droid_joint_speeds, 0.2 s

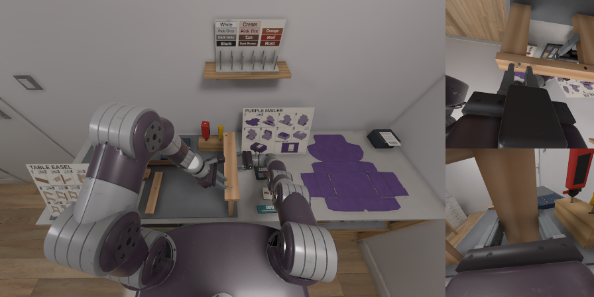R joints 10 115 7 12 -97 -97 -136, 531 -53 122, 1 100 -1, 100 -1 1, 70. L joints -14 5 46 110 -106 -37 -149, 322 -9 278, -4 -58 -81, 100 -8 0, 24. Torso joints 851. Base. Head -1 53. Camera 18 -2 919, 60 -1 -80, -2 -100 0

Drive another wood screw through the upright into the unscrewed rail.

[0.00, 0.01, -0.01, 0.00, 0.00, 0.00, 0.00, 0.37, -0.17, 0.02, -0.09, 0.06, -0.04, 0.29, 0.25, 0.77, 0.000, 0.000, 0.000, 0.00, 0.00, 0.00]
